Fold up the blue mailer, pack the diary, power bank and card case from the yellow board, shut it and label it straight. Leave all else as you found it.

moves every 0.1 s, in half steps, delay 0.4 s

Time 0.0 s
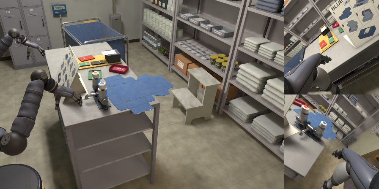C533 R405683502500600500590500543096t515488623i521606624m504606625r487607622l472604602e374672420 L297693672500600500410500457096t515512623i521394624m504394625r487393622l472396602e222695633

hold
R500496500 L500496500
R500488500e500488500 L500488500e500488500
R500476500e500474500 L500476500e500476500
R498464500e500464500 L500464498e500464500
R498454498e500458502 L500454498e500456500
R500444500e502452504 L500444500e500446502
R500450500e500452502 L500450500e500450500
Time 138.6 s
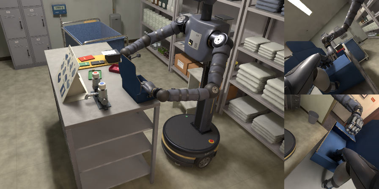C533 R484719623496600507543508410083t515498624i521596625m504595625r487596621l473597606e508672710 L509707577468579553540562432058t515489624i521417626m504416625r487417622l473414609e606689551

L486510503479502489500t500495500i500503500m499502500r500503500
Rm499513500 L490510502479500487500t499493500i500503500
L492512502477500487500t499493499i500504500m500503499
R500518498506500500500 L492516500473498489500t499493499i500504500m500503499r500502500l499501500
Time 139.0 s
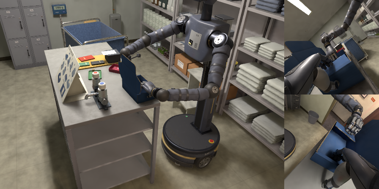C533 R484719623495600507543508410083t515498624i521596625m504595625r487596621l473597606e508672710 L509708577471581550540558429054t516486624i521419625m505416626r487421622l473419609e605687550

L492518500470498491500
L492520500470498491500t499494499i499505499m500502500r500503500l500502500
L492524498468498491500m500502500l500502500
L494528496468498491500m500502500r500502500l500502500
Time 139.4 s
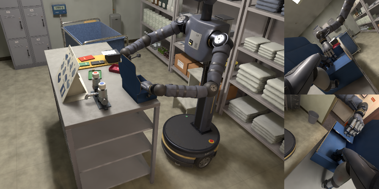C533 R484719623495600507543508410083t515498624i521596625m504596625r487596621l473597606e508672710 L508710577478591536544542421048t516483624i521421625m504419625r487423622l473421609e603684548

L494526494470498493500t499496500i500503500m500502500r500502500l500502500
L496522494474498495500i500503500
L498516492478498497500t500497500i500504500m500502500r500502500l500502500e496486492
Rm498513499 L500514490484500499500t500497500i500504500m500502500r500502500l500502500
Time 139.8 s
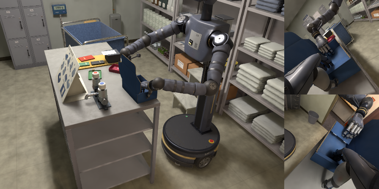C533 R484719623496600507543508410083t515498624i521596625m504596625r487596621l473597606e508672710 L507714576484598514547520414042t516479624i521424625m504421625r488425622l473423609e601680547

L501508488492500502500t501496500m500502500r500502500l500502500
L503504486502500506500i500503500m500502500r500502500l500502500
Rm499510500 L503502488508500508500t500497500i500503500m500502500r500502500l500502500
Rm499508501 L502502490510500508500t500497500i500504500m500502500r500502500l500502500
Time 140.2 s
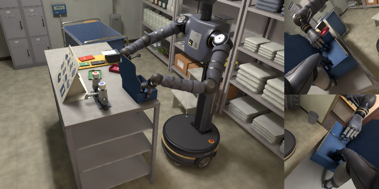C533 R484719623496600507543508410083t515498624i521596625m504597625r487596621l473597606e508672710 L507717575486599495549503413037t515476624i521426625m504423625r488428622l473425609e600678545

Rm499506501 L500500492510500506500t500496499i500506500m500502500r500502500l500502500
Rm500505501 L500500494510500504500t500495499i500507499m500503500l500502500
Rm500503501 L500500494508500504500t501493499i500507499m500503500r500502499l500502500
Rm500502501 Lt501492498i500507499m500503500r500503499l500502500
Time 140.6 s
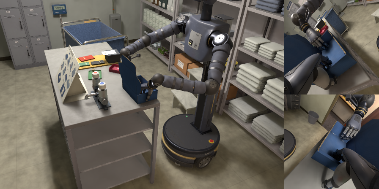C533 R484719623496600507543508410086t515498624i521596625m503601624r487596621l473597606e508672709 L508718573482598497548506413032t515473624i521426625m504426625r488429622l473428609e603679545

Rm500501502 L498500498498500498500t501491498i500507499m500503500l500502500
Rm500501502 L498498500492500496500t500491498i500508499m500503500l500503500
Rm500500502 L496498502494500496500t500490497i499508498m500503499
R500518504m500500501 Lt501488497i499509498m500504499l500502500
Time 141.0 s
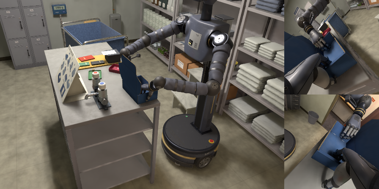C533 R484719623496600507543508410086t515498624i521596625m504601625r487596621l473597606e508672709 L508717572479598503548513413026t516470623i521429625m504429625r488431622l473430609e605680545

Rm500499501 Lt501486496i499510498m500504499r500501500l500502500
Rm500499501 Lt501485495
Rm500498501 Lt501484494i500511497m500504499r500501500
Lt501482494i500512497r500502500l500501500
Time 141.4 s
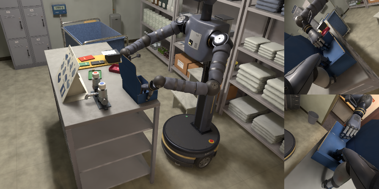C533 R484719623496600507543508410085t515498624i521596625m504600625r487596621l473597606e508672709 L508717572481598500548509413023t516469623i521432625m504431625r488433621l473433609e604679545

Rm500497501 L498500498504500502500t501481494m500505499
L500498498508500506500i499512497
Rm500496502 Lt502479493i499513497m500505499r500502499l500501500
L498500500t502478492i499514496m500506498r500503499
Rm500496502 L496498500502500500500t502477491i500515495m500507498l500502500
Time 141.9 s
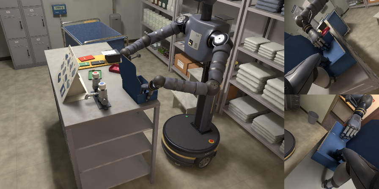C533 R484719622496600507543508410085t515498624i521596625m504599625r487596621l473597606e508672709 L508717572481598500548509413021t516469623i521433625m504433625r487434621l473435609e604679545

Lt502476491i500516495
Rm501495501 Lt503474490
hold
Rm501494501 L498500502t502478492i499513496
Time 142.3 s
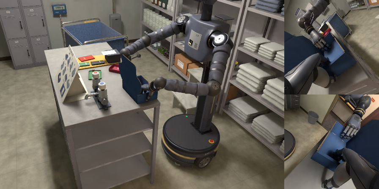C533 R484719622496600507543508410084t515498624i521596625m503598625r487596621l473597606e508672709 L508717572479598504548514413019t515468623i521433626m504433625r487434621l473436609e605680545

L496502504496500494500t501492498i500505499m500502500r500501500
L494504506489500488500t500501500i500499500m500499500r500499500l500499500
L492508508487500485500t500502500i500498500m500498500r500498500l500498500
L492510508487500485500t500503500i500496500m500496500r500496500l500496500
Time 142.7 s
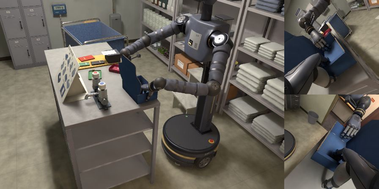C533 R484719622496600507543508410084t515498624i521596625m504597625r487596621l473597606e508672709 L508717572479598504548514413018t516467624i521434625m504434625r487434621l473437609e605680545

Rm501494502 L496510504491500488500i500496500m500496500l500496500
Lt500500499
Lt500499499m500498500
hold
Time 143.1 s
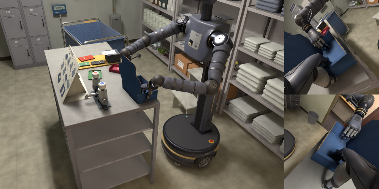C533 R484719622496600507543508410084t515498624i521596625m504597625r487596621l473597606e508672709 L507718573486599497549504413025t516472624i521432626m504432625r487433621l473436609e599678545

hold
hold
Rm501494501 L498504500m500501500
L498504502t500498500
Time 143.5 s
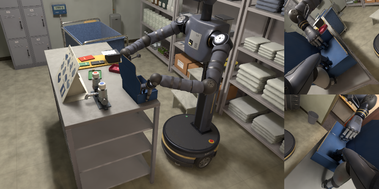C533 R484719622496600507543508410083t515498624i521596625m504597625r487596621l473597606e508672709 L507718573490599495549500413031t515473624i521428626m504428625r487431621l473432609e599678546

Rm501493501 Li500501500
hold
Li500502499
hold
Lt500501500i500501500m500505500r500504500l499504500
Lt500502500i500499500
Lt500496500i499502500m500501500r500502500l500499500
Lt502480494i499509498m500502498
Lt504468488i499516496m501507497
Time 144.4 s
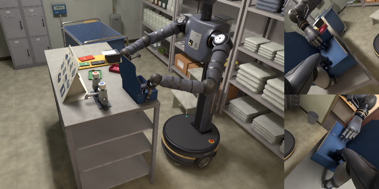C533 R484719622496600507543508410083t515498624i521596625m504596625r487596621l473597606e508672709 L507719573490599495549500413030t515474624i521429625m504429625r487431621l473432609e599678546

Lt504466485i500517495m501510496r501505499
L498500500i500518494m501511496
L498498498t503470487i499519494m500512496l500502500
Rm501498501 Lr500505499
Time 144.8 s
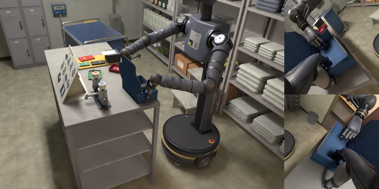C533 R484719622496600507543508410083t515498624i521596625m504595625r487596621l473597606e508672709 L507719573490599495549500413024t515470623i521432625m504431625r487433621l473432609e599678546

Rm501499502 L498496498t502472488i499516495m500509497r500505499l500503500
Rm500501502 L498496500t503475489i500514495m500508498r500505499l500503500
Rm500503502 L498494502i500514495m500507498r500502500l500504500
Rm500504502 Lt503477489m500508498r500503499
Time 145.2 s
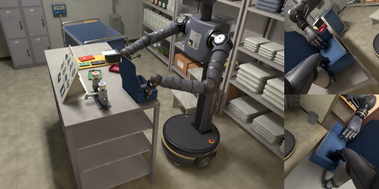C533 R484719622496600507543508410081t515498624i521596625m504592625r487596621l473597606e508672709 L508719573490599495548500413012t516463622i521437624m504436623r488436621l473433609e599678546

Rm500505502 L498496500t503476489i500515495m501509498l500503500
Rm500506501 Lt503475488m501509497
Rm500507501 Li499516494l500502500
Rm500508501 Lt503473487i499517494m500510496r500503499l500503500
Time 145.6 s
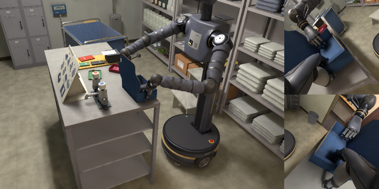C533 R484719622496600507543508410080t515498624i521596625m505590625r487596621l473597606e508672709 L508719572490599495548500413004t515459621i521440623m504439623r488438621l473437609e599678545

R500512504m499508501 L498498500496500504500
R500500504m499509501 L500500502493500512500
R492494510m499509501 L492500508489500521500
R477494521504504502500m500508500 L475500521489502521500
R464496534502506502500m500504500e493486520 L458500534491506520500
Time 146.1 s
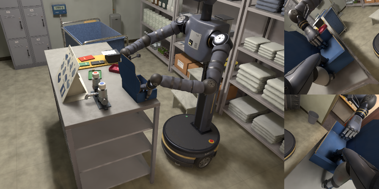C533 R484719623496600507543508410081t515498624i521596625m504593625r487596621l473597606e508671710 L508718572489599494548500412004t516459622i522441624m504440624r488439620l473440609e599678545

R456500544500506500500m500502500 L446500541491506520500
R452502544500506500500m501500500 L444500541491506520500t502472485r501503499l501502499
R454500542502506500500m500498500 L446500539489506521500
R456500542502506500500m500498500 L448502538489506521500
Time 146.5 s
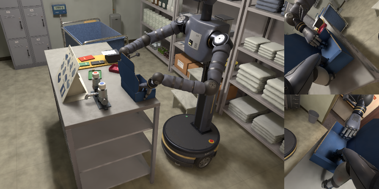C533 R480718627496599509541510409085t515498624i521596625m504601626r487596621l473597606e507670712 L503718576475596487546500411004t516460623i523442624m504441625r487440620l473440609e600680546

R458502542500506500500m500497500 L450502536491506520500
R458502540500506500500m500496500 L450502534491506520500
R458502540500506500500 L450502536491504520500
R463504532502506500500m500496500 L457504530489504523500
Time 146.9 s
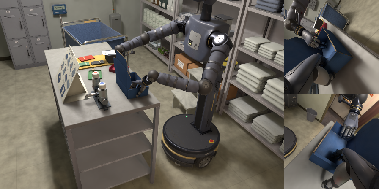C533 R470718636496599510537510408085t515498624i521596625m504600626r487596621l473597606e506668716 L490718584461590482542500409004t516460623i523442624m504441625r488440620l473440609e593682552

R481508517 L477508515489502527500
R494512504m500496500 L494510502489500529500t502472486i497516493m500509496l502501500
R502514500 L504510498489500527500
R502514500m500498500 L504510498493500520500
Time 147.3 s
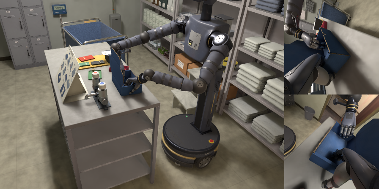C533 R461718644497600509533510406084t515498624i521596625m504598625r487596621l473597606e506667718 L479718592448582478538500408004t516460623i523442624m504441625r488440620l473440609e587684558

R500518502 L502514498495500514500
L500518498494500510500
R498518502504500500500 Ll499501499
R498518502
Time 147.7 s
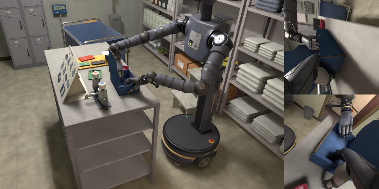C533 R461719645497600509532509406082t515498624i521596625m504595624r487596621l473597606e506667718 L478719592435571474538500407004t515460623i521442624m504441625r488440620l475440609e591688558

Rm500500502
hold
R500516502 Lt501484493i500509497m501505498r500502499l499500500
Rm500501502 L502518498497502512500t500498500i500501500m500501500r500501500l501500500
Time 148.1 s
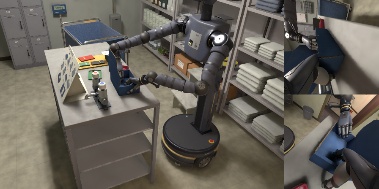C533 R461719645497600508532508406083t515498624i521596625m504595624r487596621l473597606e506668718 L478719592435571473538500408004t515460623i521442624m504441625r488440620l474440609e591688558

L502522498t500501500i500499500m500499500r500499500l500499500
L504524498495500512500t500502500i499497500m499497500r500497500l500497500
L504528496t499502499i500496500m500496500r500495500l500496500
L504530496494502510500t499507500i500494500m500495500r500494500l500495500
Rm500502501 L504530496t499509500r500497501l499495501
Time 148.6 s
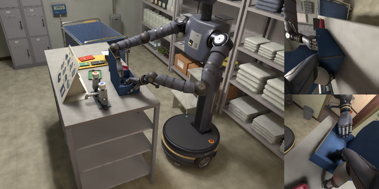C533 R461719645497600507532508406083t515498624i521596625m504595625r487596621l473597606e506668718 L478719592434570473538501408007t516462624i521441625m504440625r488440620l474440608e592688558

L506532496t500507501i500498501
L506532496r499500501
Rm500502502 Li500500501l499499500
hold
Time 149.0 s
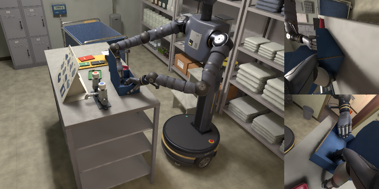C533 R461719645497600507532508406083t515498624i521596625m504595625r487596621l473597606e506668718 L478719593431567472539501408018t515468623i521435624m504435625r488434621l474434609e593689559

R500510502 L504526494496502504500t500507500i500492500m500492500r500492500l500492500
R502498502 L504516496500504498500t500515500i500485500m500485500r500485500l500485500
R502480502506498500500 L504502498502504490500r500488500
R504460500m501500500 L504482498505504484500t500509500r500492500
R506440502502498500500m500499499e490470510 L506458500511502477500
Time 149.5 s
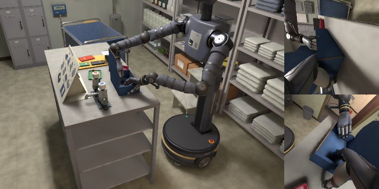C533 R461719645497600507532508406083t515498624i521596625m504596626r487596621l473597606e506668718 L478719593432568472538501408025t515473624i521433626m504433625r487433622l473430609e592689559

R508432506500496500500e489466513 L512438503513496471500
R506430508m500499499 L518430503515492467500
R504434510500500500500 L518428501515492467500e467450487
R501442516498506502500 L522434499517490469500
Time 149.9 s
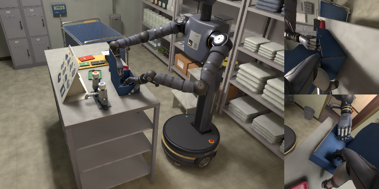C533 R462712645497599510533510406084t515498624i521596625m504597627r487596621l473597606e505664720 L479716593442578477537500407052t515487624i521420626m503420625r487420622l473417609e589684557

R495454528496512502500 L532444501517484473500
R490466543492520502500 L544456502517478479500
R486474551490524504500 L552468504518472489500
R484478553490526504500 L560478503518468493500
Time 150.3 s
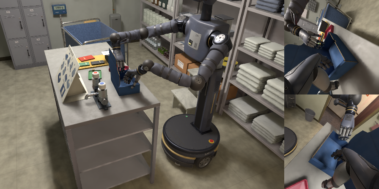C533 R462698648496599509533510406083t515498624i521596625m504596626r487596621l473597606e504658724 L484701593463591484543501410053t515487624i521420626m503419625r487419622l473417609e582675554

R486480549492524504500 L562482501516468495500
R488484541494522504500 L560484501516468495500
R489488533494518504500 L558486501516468495500
R493492524496512502500 L558484501516468495500
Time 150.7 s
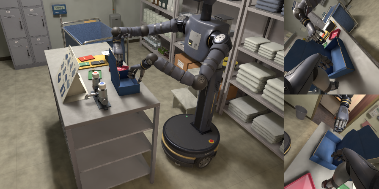C533 R459691658494600504517505402083t515498624i521596625m504596626r487596621l473597606e506658736 L495694594475596490560507420053t515487624i521420626m503419625r487419622l473417609e588675550

R495494516496506500500 L562482503516468495500
R498498508498504500500 L564482503516466497500
L564482501516464497500
L560484501516468495500
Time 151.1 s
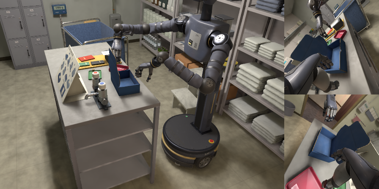C533 R457688665491600500503501400083t515498624i521596625m504596626r487596621l473597606e509657745 L508690594480598496577513438053t515487624i521420626m503419625r487419622l473417609e599677545

L546488502512476495500
L530494501508484496500
hold
hold
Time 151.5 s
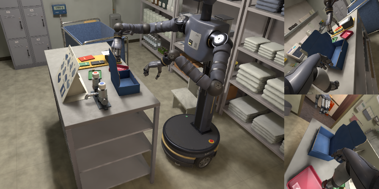C533 R457688666491600500502500400083t515498624i521596625m504596626r487596621l473597606e510657746 L522687595482598503590518461053t515487624i521420626m503419625r487419622l473417609e610679542

L500500500500500500500
R500500500
hold
hold
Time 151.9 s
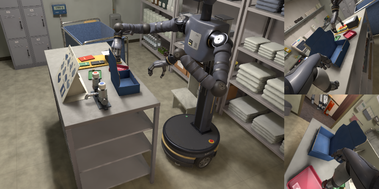C533 R457688666491600500502500400083t515498624i521596625m504596626r487596621l473597606e510657746 L526686595483599505593517468053t515487624i521420626m503419625r487419622l473417609e613679541

hold
R502500502 L500498500
hold
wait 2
B500500499
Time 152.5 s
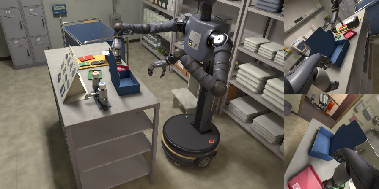C533 R457688666491600500502500400083t515498624i521596625m504596626r487596621l473597606e510657746 L526686595483598505593517468053t515487624i521420626m503419625r487419622l473417609e613679541

B501500494
B502500486
B503500477
R498500504 B504500469
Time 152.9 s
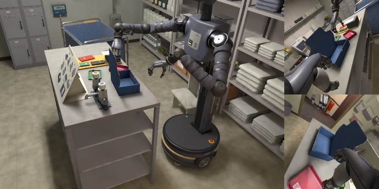C533 R457688666491600500502500400083t515498624i521596625m504596626r487596621l473597606e510657746 L526685595483598505593517468053t515487624i521420626m503419625r487419622l473417609e613679541

B505500461
L500498502 B506500454
B507500448
L498500502 B508500442
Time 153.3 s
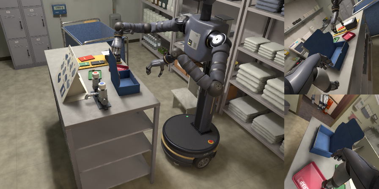C533 R456688676491600500496500400083t515498624i521596625m504596626r487596621l473597606e514657752 L520685601484598506591517462053t515487624i521420626m503419625r487419622l473417609e604679542

R500500502 B508499436
L500500502 B509499431
B510499427
R502500502 B510499423
